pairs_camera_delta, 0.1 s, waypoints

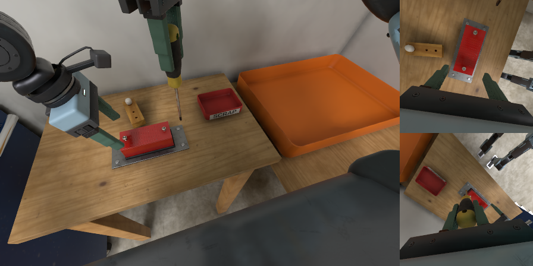R -46 -125 263, 2 60 80, -29 77 -57, 31. L -194 -9 370, 26 47 84, 37 76 -54, 80. Base. Camera 400, 0 -59 -81

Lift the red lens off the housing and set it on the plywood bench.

R: position x=+53 y=+4 z=-3 rotation rx=+0.0 ry=+2.6 rz=+3.6 grip=-31 | L: position x=+29 y=-12 z=+8 rotation rx=-2.0 ry=-2.3 rz=+5.4 | base forward=+0 left=+0 turn_left=+0.0
